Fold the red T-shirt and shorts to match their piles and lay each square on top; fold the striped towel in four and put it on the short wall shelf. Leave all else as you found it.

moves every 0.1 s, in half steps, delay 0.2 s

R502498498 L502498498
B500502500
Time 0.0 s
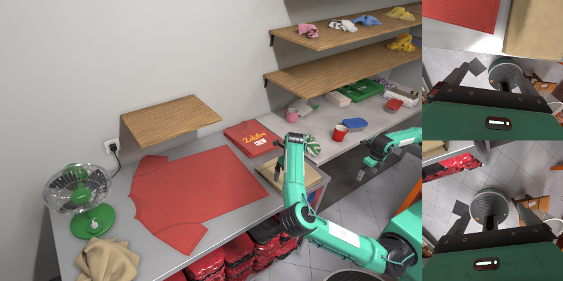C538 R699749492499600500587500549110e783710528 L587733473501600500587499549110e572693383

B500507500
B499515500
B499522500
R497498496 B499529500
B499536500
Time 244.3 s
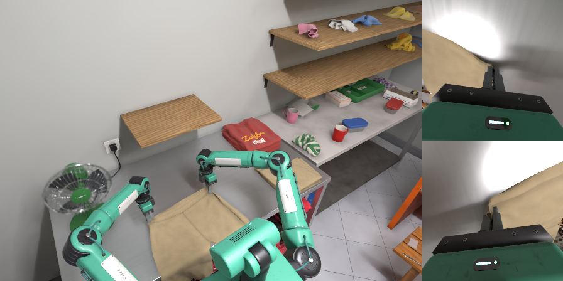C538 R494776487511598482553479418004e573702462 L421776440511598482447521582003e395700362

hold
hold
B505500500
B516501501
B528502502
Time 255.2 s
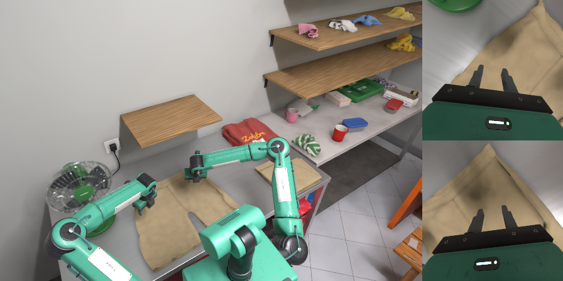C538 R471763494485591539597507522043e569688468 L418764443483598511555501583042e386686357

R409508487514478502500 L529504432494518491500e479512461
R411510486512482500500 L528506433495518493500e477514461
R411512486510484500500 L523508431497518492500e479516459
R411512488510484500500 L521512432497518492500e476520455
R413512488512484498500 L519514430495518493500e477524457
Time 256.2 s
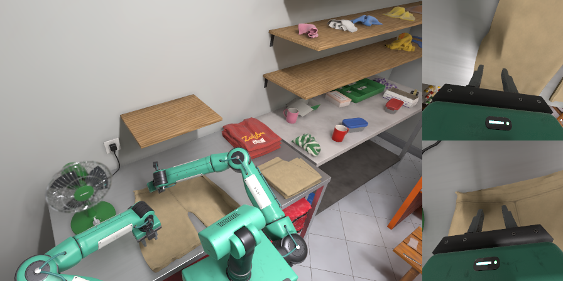C538 R418770487470581549583497556043e522699459 L431770404501600506580495560042e374696329

R434510491506490501500 L510514448497512494500
R469504497 L506506475498506498500
L505498493
hold
hold
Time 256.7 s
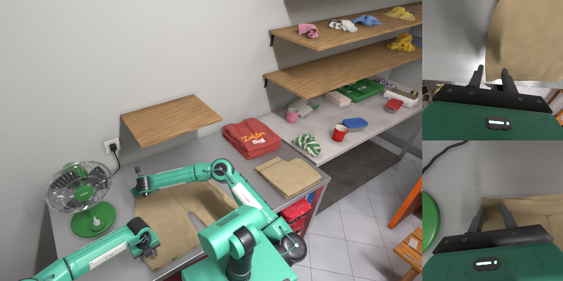C538 R402773485466579551578493562043e511706454 L433773391506600504586493551042e371701321

R502498498
hold
L502500500
L502500502
hold
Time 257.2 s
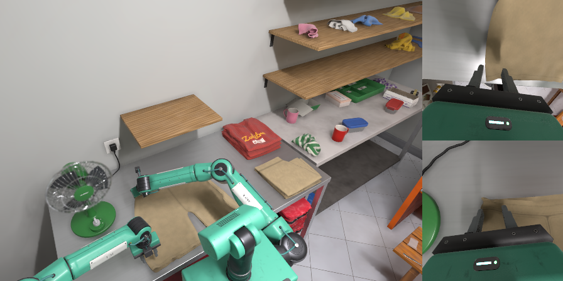C538 R402773485466579551578493562043e511706454 L433773391506600503586493551042e371701321

hold
R504498499
R502500500 L502500498
R491506495 L501510496
R478514491 L501522494
R472518488 L499528494
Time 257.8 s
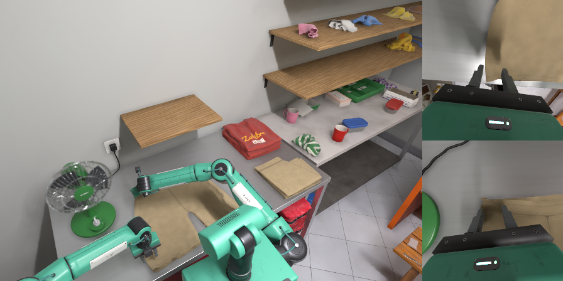C538 R402774485466579551578493562043e511706454 L433774391506600503586493551042e371701321

R476516490 L499528494
R487508492 L502516498
hold
hold
hold
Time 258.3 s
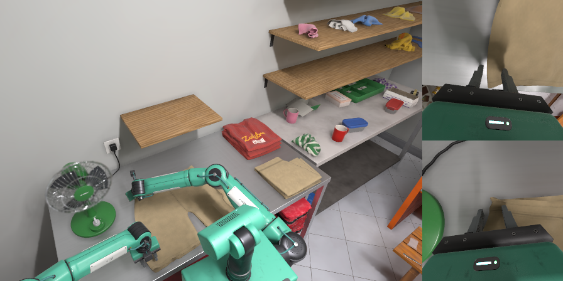C538 R395778483466579551578493562043e505711451 L432780390506600503585493551042e370704321

L502498498
hold
hold
R504498501
hold
hold
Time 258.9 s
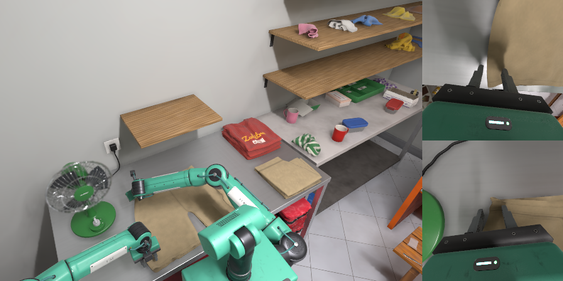C538 R396778483466579551578493562043e505711451 L432780390506600503585493551042e370704321

hold
R502502498 L502504500
R502508498 L502510500e498502502
R502510500 L502512500e501500504
R504510499 L502510500e499502504
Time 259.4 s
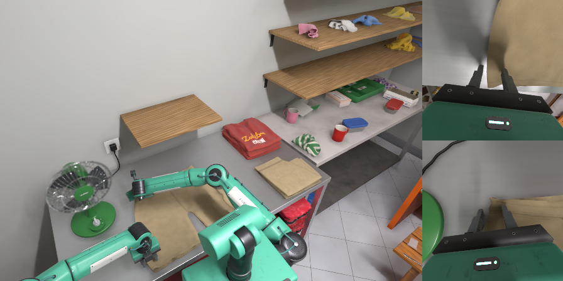C538 R396778483466579551578493562043e505712451 L432781390506600503585493551042e370704321

Le498502502
hold
hold
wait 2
L504498501
hold
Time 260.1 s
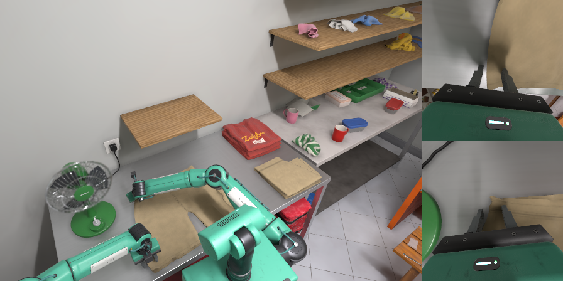C538 R396780483466579551578493562043e505713451 L432783390506600503585493551042e370704322

hold
hold
R502502500 L502502500
hold
L502502500
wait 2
R504502499500500500494 L504502499500500500495
R504502501500500500489 L506504499502500500489
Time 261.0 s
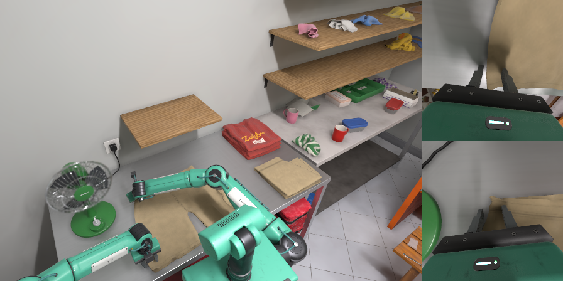C538 R396780483466579551578493562043e505713451 L432783391505600503586494551042e370704323

R507502503 L506504501
R507502503500500500495 L508502501500500498494
L509502503
R505504503500500500495 L507502503500500498495
R504504501 L506502501
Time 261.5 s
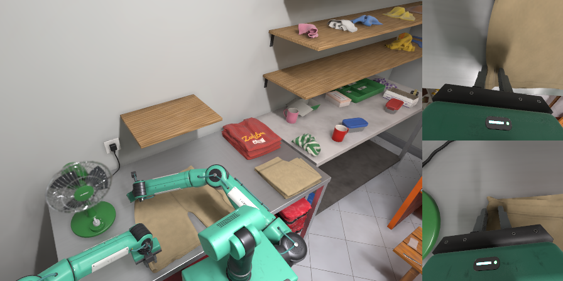C538 R396780484466578552578493562026e505713452 L433783391506600503586493551026e370704323

R504504501498500500495 L506504501500500500494
R507504503
R507504503500500500494 L504504501500500500495
L504504501
R504506501498500500497 L504504499500500500496
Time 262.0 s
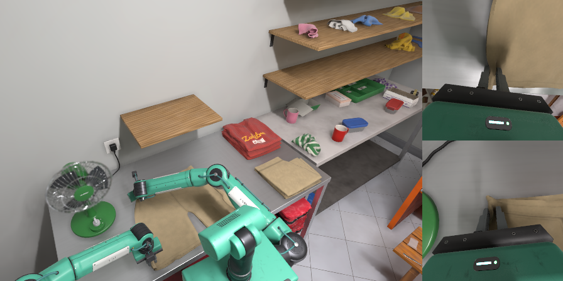C538 R397780484466578552578493562011e506712452 L434783391506600504586493551012e370704324

L506504501
R507506503
R507506503 L506504501
R507506503
hold
